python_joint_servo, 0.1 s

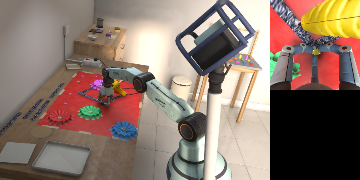R joints 43 63 38 7 67 135, 494 -484 757, 3 -5 -100, -100 -1 -3, 22, tips 0 -14 133, 18 10 133, -19 11 133. Torso joints 158. Base. Camera 222 1124 1722, 4 -89 -45, -99 -11 13
arm.servo_j([0.743, 1.099, 0.667, 0.128, 1.178, 2.359])
arm.gripper.move(0.022)
arm.move_thumb(0.000, -0.014, 0.133)
arm.move_index(0.018, 0.010, 0.133)
arm.move_middle(-0.019, 0.011, 0.133)
torso.move(0.158)
base.move(0.000, 0.000, 0.000)

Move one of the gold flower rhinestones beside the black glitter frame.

arm.gripper.move(0.019)
arm.move_thumb(0.000, -0.010, 0.133)
arm.move_index(0.017, 0.010, 0.132)
arm.move_middle(-0.020, 0.011, 0.133)
